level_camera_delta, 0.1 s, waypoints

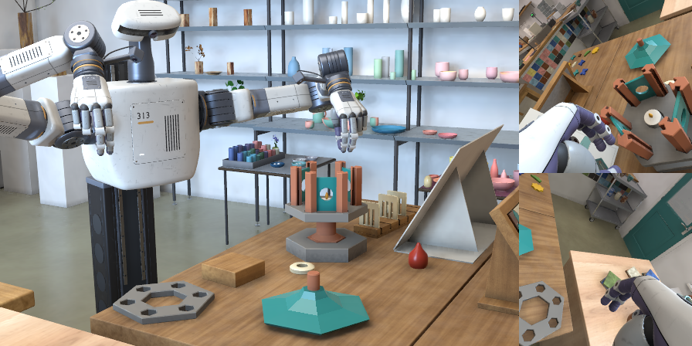R -313 228 1375, 0 100 0, 29 0 -96, 67, tips 15 6 124, 24 88 125, 7 88 126, -10 41 66, -21 39 59. L 205 302 1739, 2 100 -1, -25 2 97, 25, tips 15 -27 124, 24 -66 125, 6 -67 125, -10 -40 66, -21 -39 59. Base. Camera 547, 0 21 98, 100 2 0

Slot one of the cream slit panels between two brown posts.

R500500500500500500501t500500500i500500500m500500500r500500499l500500500 L526518514501528500501t500500500i500499500m500500500r500500499l500500500 B500500500
